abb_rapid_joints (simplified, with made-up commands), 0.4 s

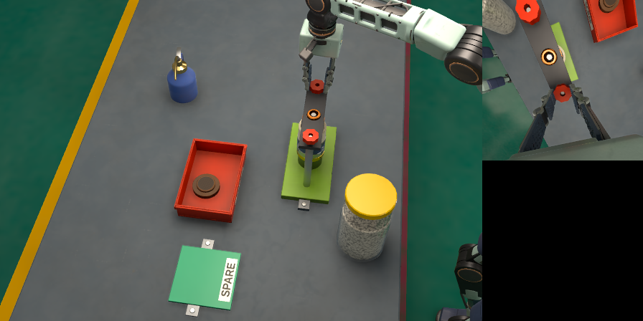R joints 0 46 -27 56 20 83 -115, 638 -135 238, 0 1 -100, 100 4 0, 34. Torso joints 439. Camera 444 967 1416, 21 -56 -80, -95 -30 -4
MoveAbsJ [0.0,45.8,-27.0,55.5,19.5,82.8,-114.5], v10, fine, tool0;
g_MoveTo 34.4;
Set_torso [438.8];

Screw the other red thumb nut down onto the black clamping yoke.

MoveAbsJ [-4.3,47.5,-36.5,55.7,26.2,84.0,-68.0], v100, fine, tool0;
g_MoveTo 0.0;
